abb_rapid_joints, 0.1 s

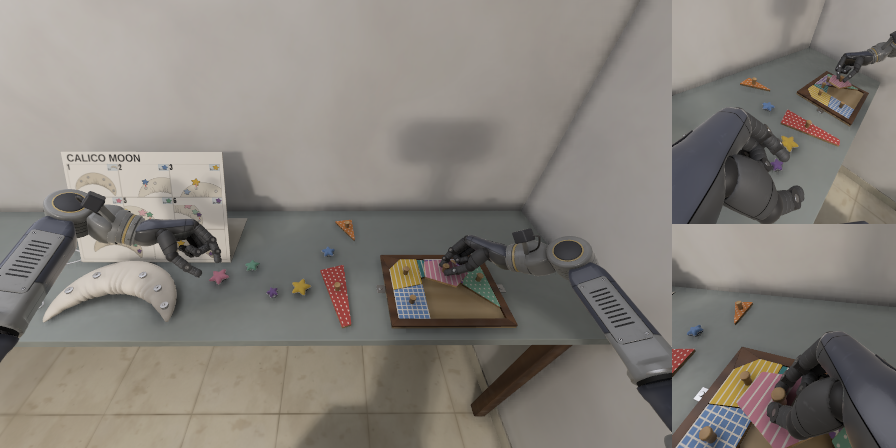R joints 68 58 -75 73 101 -60 -3, 552 -270 837, -8 69 -72, 99 11 0, 3, tips 15 33 125, 16 58 126, 6 43 72, -10 40 64, -21 39 57. L joints 62 69 -68 64 121 -92 -17, 481 262 931, -47 -62 -63, -80 60 0, 17, tips 15 -24 124, 15 -69 125, 6 -44 74, -10 -40 66, -22 -39 59. Torso joints 490. Base. Head 0 41. Camera 117 0 1359, 75 0 -66, 0 -100 0
T_ROB_R: MoveAbsJ [68.4,58.0,-75.2,73.3,101.5,-59.9,-3.1], vmax, fine, tool0;
T_ROB_R: g_MoveTo 2.6;
T_ROB_R: Set_thumb [14.9,33.1,124.5];
T_ROB_R: Set_index [15.7,57.9,126.0];
T_ROB_R: Set_middle [6.1,43.5,72.4];
T_ROB_R: Set_ring [-10.0,40.1,64.0];
T_ROB_R: Set_little [-21.0,39.1,57.3];
T_ROB_L: MoveAbsJ [61.6,68.8,-67.9,64.3,120.5,-91.9,-16.7], vmax, fine, tool0;
T_ROB_L: g_MoveTo 16.9;
T_ROB_L: Set_thumb [15.0,-24.4,124.4];
T_ROB_L: Set_index [15.2,-68.8,125.5];
T_ROB_L: Set_middle [6.5,-43.9,73.8];
T_ROB_L: Set_ring [-9.6,-39.8,66.1];
T_ROB_L: Set_little [-21.6,-39.1,59.0];
Set_torso [490.3];
Set_base [0.0,0.0,0.0];
Set_head [0.0,41.3];

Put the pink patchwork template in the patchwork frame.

T_ROB_R: MoveAbsJ [68.0,56.6,-74.8,70.5,102.7,-62.4,-8.5], vmax, fine, tool0;
T_ROB_R: g_MoveTo 0.0;
T_ROB_R: Set_thumb [15.1,35.3,124.0];
T_ROB_R: Set_index [15.7,55.8,125.3];
T_ROB_R: Set_middle [6.1,43.4,72.2];
T_ROB_R: Set_ring [-10.1,40.2,63.9];
T_ROB_R: Set_little [-20.6,39.1,57.1];
T_ROB_L: g_MoveTo 16.7;
T_ROB_L: Set_thumb [15.1,-24.2,124.4];
T_ROB_L: Set_index [15.1,-68.9,125.5];
T_ROB_L: Set_middle [6.4,-43.8,73.5];
T_ROB_L: Set_ring [-9.6,-39.9,66.2];
T_ROB_L: Set_little [-21.4,-39.1,59.0];
Set_base [0.1,0.0,0.0];
Set_head [-0.1,41.2];
